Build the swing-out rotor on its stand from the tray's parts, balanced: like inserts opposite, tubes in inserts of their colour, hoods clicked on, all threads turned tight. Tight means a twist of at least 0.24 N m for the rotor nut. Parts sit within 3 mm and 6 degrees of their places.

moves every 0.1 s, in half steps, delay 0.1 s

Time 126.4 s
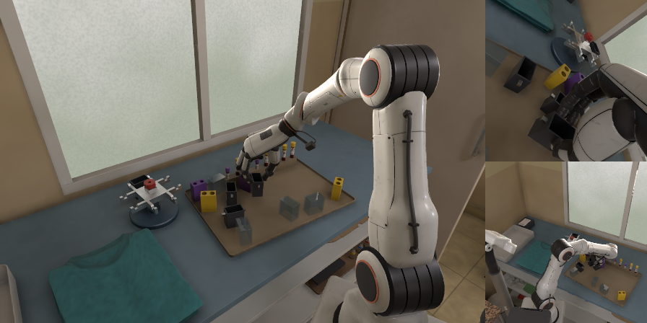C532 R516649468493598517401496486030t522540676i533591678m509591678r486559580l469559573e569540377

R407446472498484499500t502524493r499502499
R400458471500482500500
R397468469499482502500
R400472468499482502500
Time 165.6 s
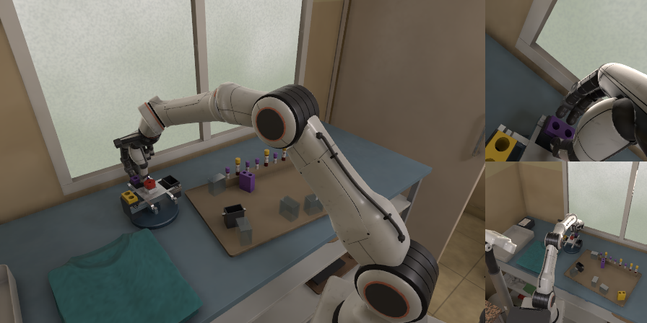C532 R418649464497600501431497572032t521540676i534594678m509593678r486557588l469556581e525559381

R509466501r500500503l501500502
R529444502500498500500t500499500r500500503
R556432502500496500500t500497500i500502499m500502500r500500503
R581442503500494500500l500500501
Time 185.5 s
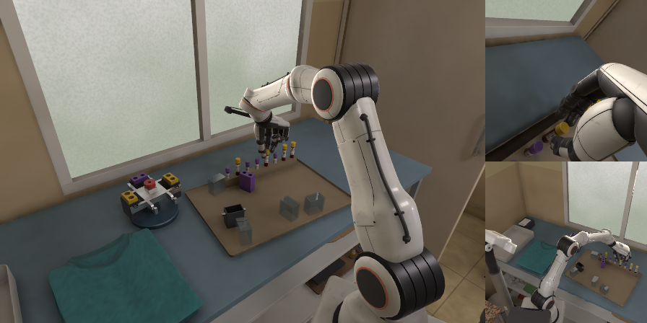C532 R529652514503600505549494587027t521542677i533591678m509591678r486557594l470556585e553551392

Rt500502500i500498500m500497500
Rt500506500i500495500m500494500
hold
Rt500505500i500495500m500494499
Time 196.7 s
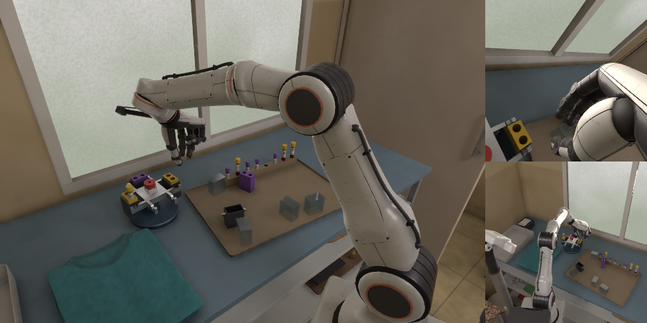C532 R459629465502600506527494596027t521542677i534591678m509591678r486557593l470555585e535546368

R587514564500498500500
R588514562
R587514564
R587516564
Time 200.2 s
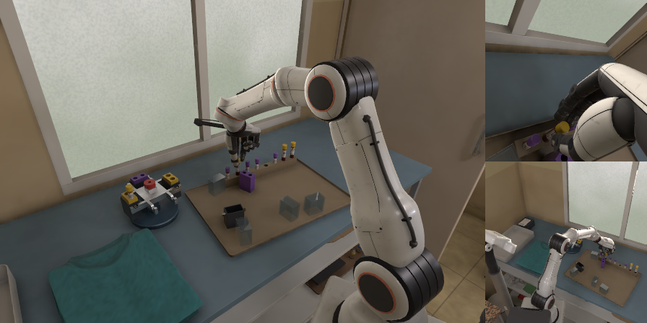C532 R501652497502600506526494596016t521548677i534585678m509585678r486557593l470555585e548547382

Ri500494500m500494500
Rt500500499m500499500
Rt500506498i499497499m500498498l500500499
Rt501511496i498496498m500496497r500500496l501501497
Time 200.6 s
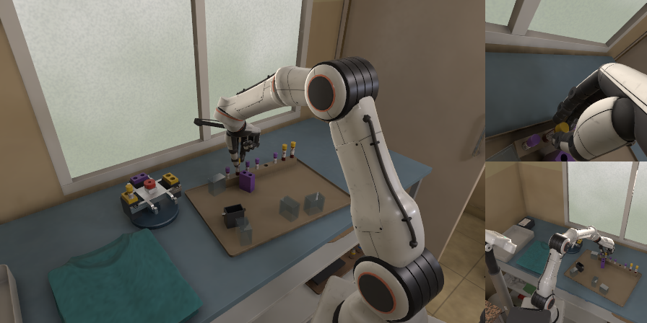C532 R501652497502600506526494596011t521548677i535580679m509582679r486557593l470555585e548547382

Rt501513496m499495497l501501496
Rt501510497m499496498r500500496l501501496
Rt501509498r500500496l501501496
Rr500500496
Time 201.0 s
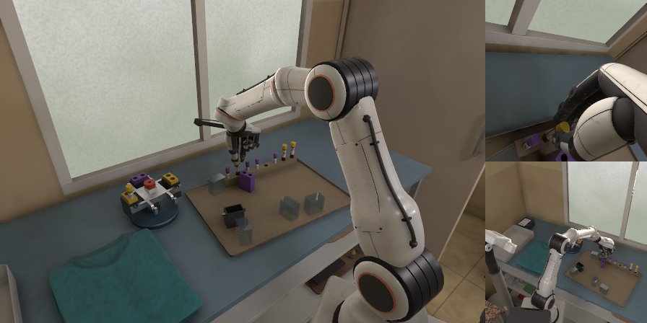C532 R501652497502600506526494596009t522551676i534581678m509582678r486557590l470556581e548547382

Rr499501496l500501497
Ri499495498r499501496l500500497
R501496498t501510497m500495498r499501496l500501497
R501482498r500501496l500501497
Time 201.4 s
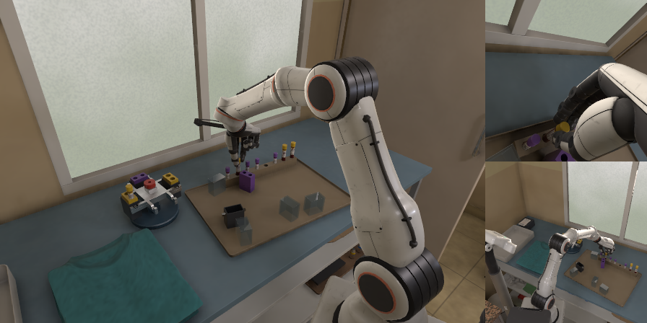C532 R501652497502600506526494596009t522550676i534581678m508582678r486558584l470557576e548547382

R503462499r500501497l500501497
R503432499t500510497r500502498l500501498
R498408496i499494498r500502498
R482400484t500511497l500501499
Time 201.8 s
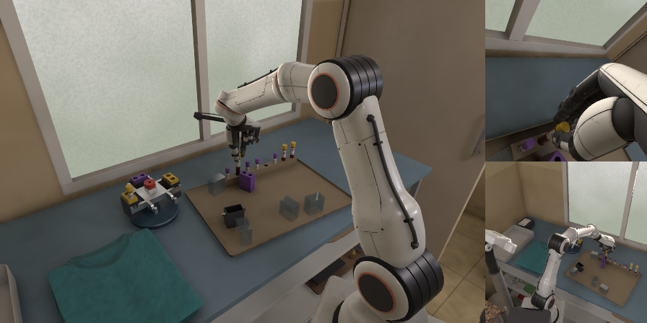C532 R501644497501600506526494596009t522551676i534581678m508582678r486559581l469559573e550545379

R461408471m500494498r499502499
R438434456t501512497
R418452446
R409470438
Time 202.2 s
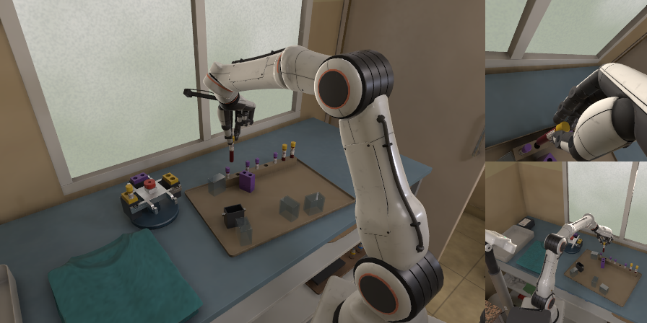C532 R493625492501600506526493596009t521551676i534581678m509582678r486561580l469560572e550542374

R405478436498502499500
R408484436
R407486437
R407486437
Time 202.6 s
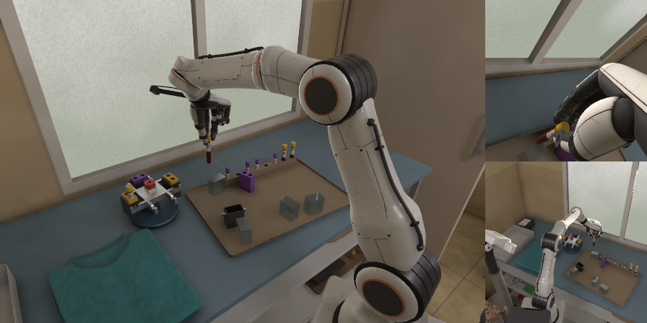C532 R473620479502600506527493596009t522551677i534581678m509582678r485561580l469560572e543544371

R407488437
R407488434
R407486437499502502500
R407486437
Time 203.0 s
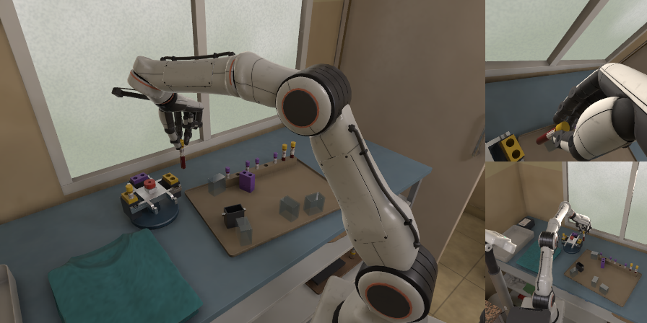C532 R453617465502600506527493596009t522551677i534581678m509582678r485561580l469560572e533548370

R411488439
R409490438498500499500
R407494437
R412508440
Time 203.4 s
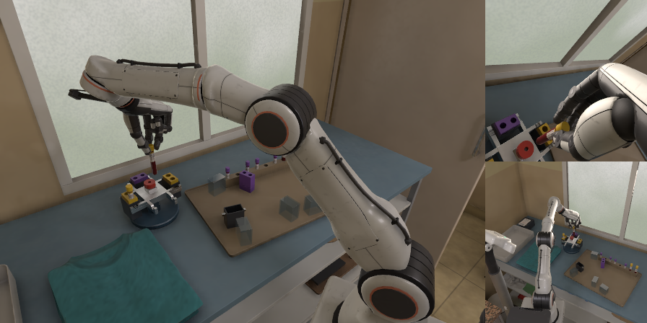C532 R432615451502600506528494596009t522551677i534581678m509582678r485561580l469560572e519558368

R424520448499500502500
R450530467t500511496
R479530485
R498518496
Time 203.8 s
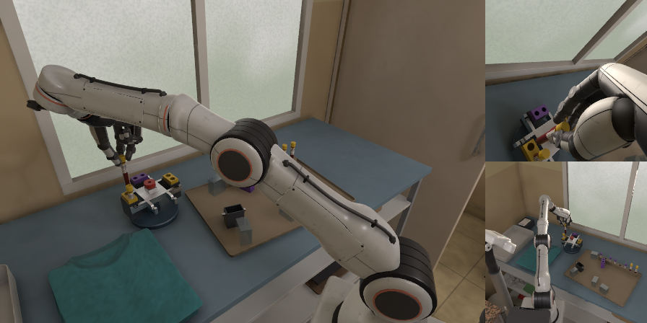C532 R416618440503600506529494596009t522551677i534581678m509582678r485561580l469560572e506572367

hold
R502498501
hold
hold
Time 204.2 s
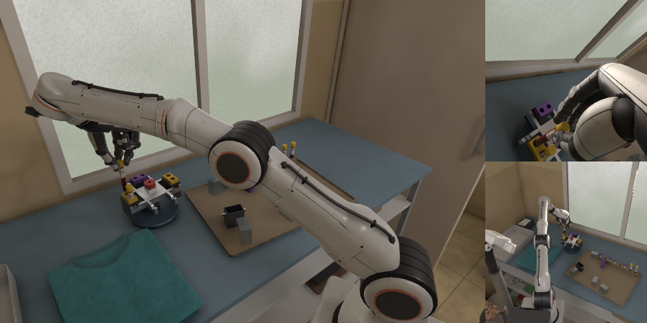C532 R415621440502600505528494596009t521551676i534581678m509582678r485561580l469560572e506572367

R502504501501500498500
R501508498503500495500
R499508497
hold
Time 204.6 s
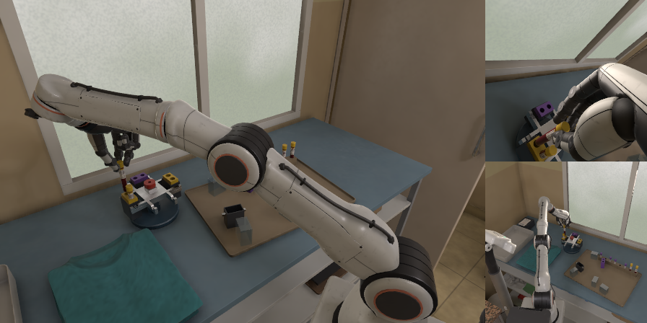C532 R415622439504600507528492596009t521551676i534581678m509582678r485561580l469560572e504574367

hold
R504498500
hold
R506500501
R506502501
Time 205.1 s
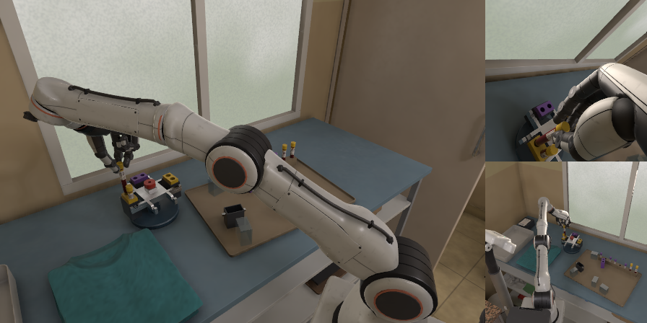C532 R415623439504600507528492596009t521551676i534581678m509582678r485561580l469560572e504574367

R506506501
R504508500
R503510499
R503508499
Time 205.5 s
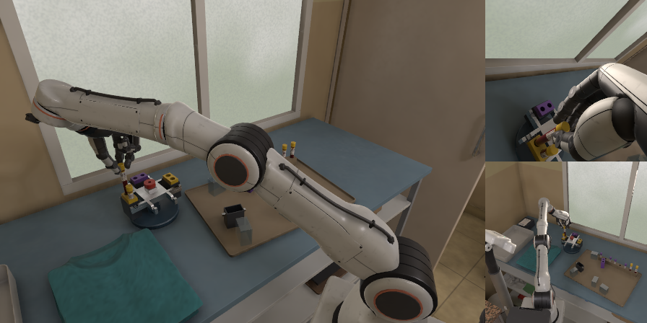C532 R415624440504600507528492596009t521551676i534581678m509582678r485561580l469560572e505573367

hold
hold
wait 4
R503498502
R505498503
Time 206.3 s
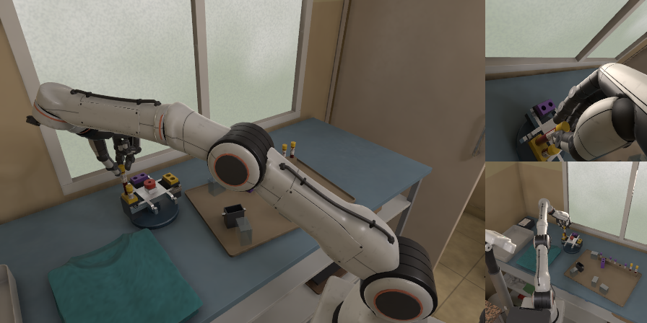C532 R415625440504600507528492596009t521551676i534581678m509582678r485561580l469560572e505573366

hold
hold
Rt499511497m500493497
R503504499
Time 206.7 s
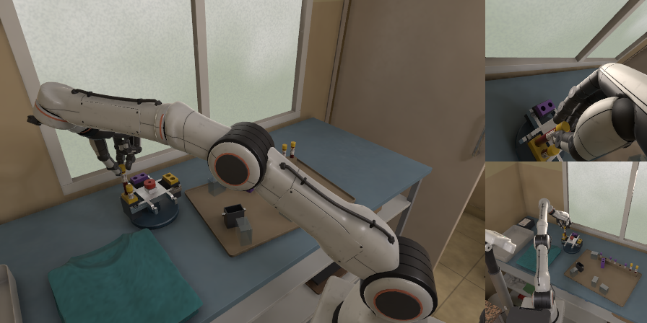C532 R416625440504600507528492596009t521551676i534581678m509582678r485561580l469560572e505573367

R503514499
R503530499
R503540499
R503544499
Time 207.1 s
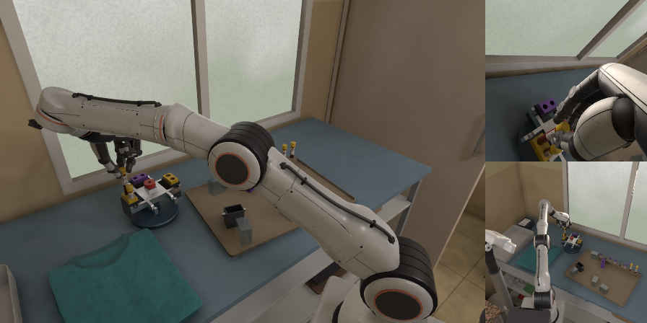C532 R416630440505600507528492596009t521551676i534580678m509582678r485561580l469560572e505572367

R503542499500500500500
R503532499
R503520499t500508498i499496499m500495498
R503508499t500503499i500499499m500498499
